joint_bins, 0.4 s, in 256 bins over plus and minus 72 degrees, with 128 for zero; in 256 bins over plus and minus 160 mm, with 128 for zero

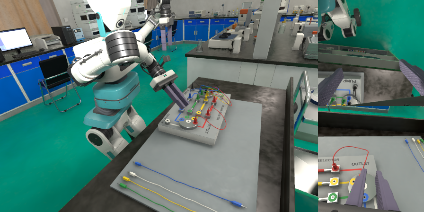R joints 116 21 -113 131 -117 98 133, 458 -144 160, 70 -31 -64, -41 -91 0, 21. L joints 158 73 -112 123 -49 115 -124, 261 321 305, 0 0 -100, 0 100 0, 128. Torso joints 304. Base. Camera 583 -778 558, -31 79 -52, 95 31 -8

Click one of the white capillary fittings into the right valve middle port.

136 180 139 125 170 111 64 41 128 129 128 128 128 128 128 255 128 128 128 128
